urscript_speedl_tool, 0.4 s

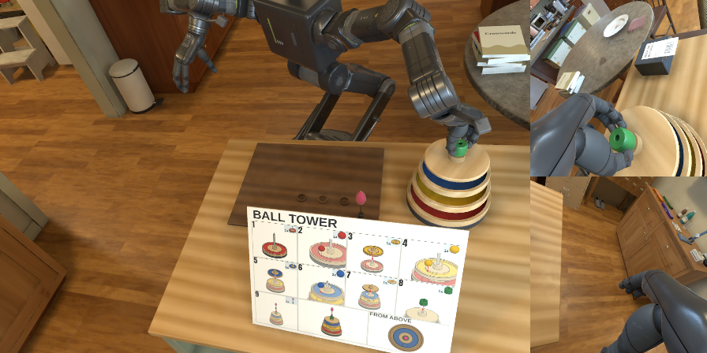R -326 623 1020, 0 100 0, -75 0 -66, 96, tips 15 -12 123, 21 106 124, 4 106 125, -13 107 122, -28 104 102. L 327 679 645, 0 100 0, -85 0 -52, 27, tips 15 -26 124, 24 -68 125, 6 -68 125, -10 -40 64, -21 -39 58. Base. Camera 885, -14 73 67, 98 19 0

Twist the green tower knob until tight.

speedl(in_tool([0.000, 0.000, 0.000, 0.00, 0.00, 0.00]), a=5) # right
rq_move(0) # right
set_thumb([0.000, 0.000, 0.000]) # right
set_index([0.000, 0.000, 0.000]) # right
set_middle([0.000, 0.000, 0.000]) # right
set_ring([0.000, 0.000, 0.000]) # right
set_little([0.000, 0.000, 0.000]) # right
speedl(in_tool([0.000, 0.002, 0.003, 0.00, 0.00, 0.60]), a=5) # left
rq_move(224) # left
set_thumb([-0.001, -0.005, -0.003]) # left
set_index([0.000, 0.005, -0.002]) # left
set_middle([0.000, 0.008, -0.003]) # left
set_ring([0.000, 0.000, -0.007]) # left
set_little([0.002, -0.003, -0.003]) # left
set_base([0.000, 0.000, 0.000])
